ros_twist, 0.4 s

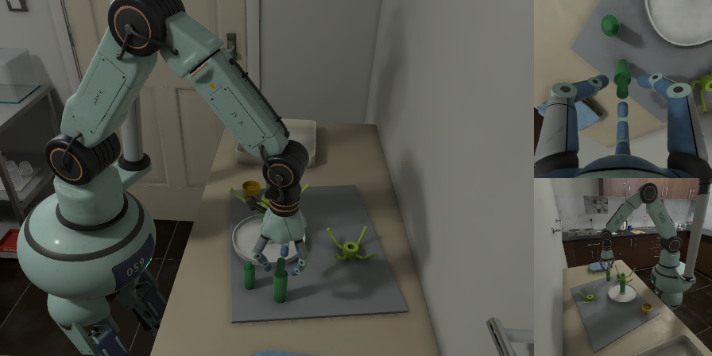R 441 60 125, -1 0 -100, 69 72 0, 48, tips 0 -32 146, 28 16 147, -28 16 147. Base. Camera 725 -580 818, -37 74 -56, 89 45 0

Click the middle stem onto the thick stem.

twist: {linear: {x: -0.001, y: 0.000, z: -0.105}, angular: {x: 0.00, y: 0.00, z: 0.00}}
gripper: {position: 0.043}
thumb: {thumb_x: 0.000, thumb_y: 0.013, thumb_z: 0.000}
index: {index_x: -0.012, index_y: -0.008, index_z: 0.000}
middle: {middle_x: 0.010, middle_y: -0.005, middle_z: 0.000}
cmd_vel: {linear: {x: 0.000, y: 0.000}, angular: {z: 0.000}}
